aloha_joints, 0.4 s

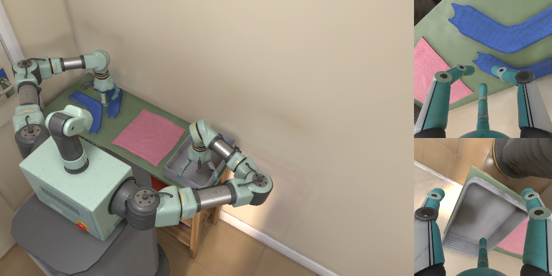R joints 80 46 -84 124 -134 114 129, 407 -196 131, 0 0 -100, 0 100 0, 142, tips 0 -82 147, 71 41 147, -71 41 147. L joints 84 56 -91 92 118 -101 -22, 513 362 109, 0 -1 -100, -1 100 -1, 37, tips 0 27 147, 23 -13 147, -23 -13 147. Torso joints 359. Base. Camera -315 -561 1388, 55 26 -79, 51 -86 7
[1.466, 0.976, -1.589, 1.605, 2.058, -1.763, -0.388, 0.26, 0.000, 0.027, 0.147, 0.023, -0.013, 0.147, -0.023, -0.013, 0.147, 1.393, 0.808, -1.459, 2.158, -2.338, 1.985, 2.259, 1.00, 0.000, -0.082, 0.147, 0.071, 0.041, 0.147, -0.071, 0.041, 0.147, 0.359, 0.000, 0.000, 0.000]

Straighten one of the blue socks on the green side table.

[1.476, 0.977, -1.593, 1.607, 2.066, -1.768, -0.385, 0.26, 0.000, 0.027, 0.147, 0.023, -0.013, 0.147, -0.023, -0.013, 0.147, 1.473, 0.808, -1.430, 2.162, -2.277, 2.049, 2.233, 1.00, 0.000, -0.082, 0.147, 0.071, 0.041, 0.147, -0.071, 0.041, 0.147, 0.321, 0.000, 0.000, 0.000]
